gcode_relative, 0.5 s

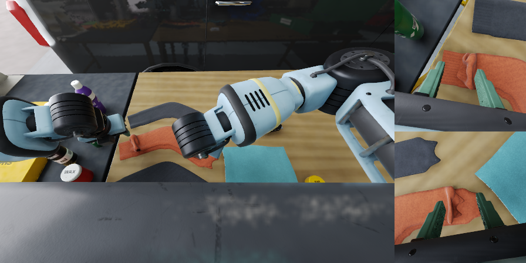R 378 -36 94, 37 -20 -91, -49 -87 0, 51. L 412 276 95, 32 11 -94, 34 -94 1, 50. Base. Head 0 58. Camera 163 0 519, 53 0 -85, 0 -100 0

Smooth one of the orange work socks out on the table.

T1 G91 G1 X6.5 Y12.8 Z-15.9 A0.0 B0.0 C0.0 S39.3
T2 G91 G1 X-1.5 Y-14.1 Z-16.3 A0.0 B0.0 C0.0 S36.5
